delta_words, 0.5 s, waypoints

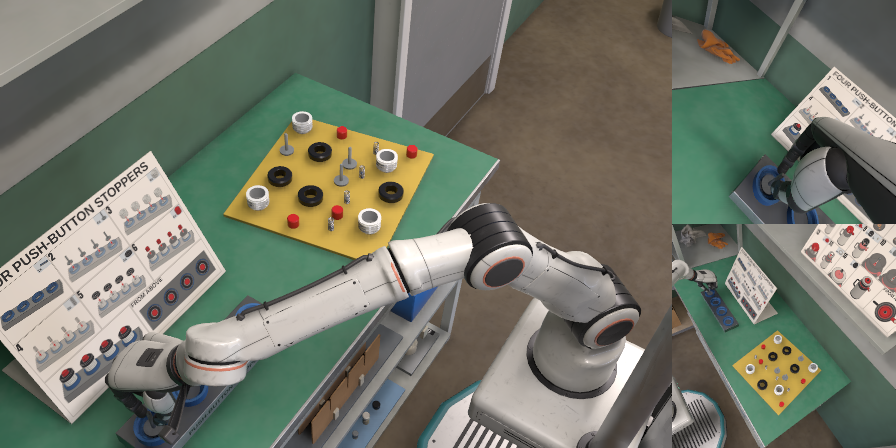R -310 1120 589, -6 100 3, -92 -7 39, 2, tips 21 49 177, 22 83 178, 9 63 98, -14 58 87, -31 57 79. Base. Camera 1201, 0 74 67, 100 0 0

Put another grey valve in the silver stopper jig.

R right 1 up 14 away 2 tipaway 0 open 5t500497500i500504500m500499506r499500506l501498505 B500500500
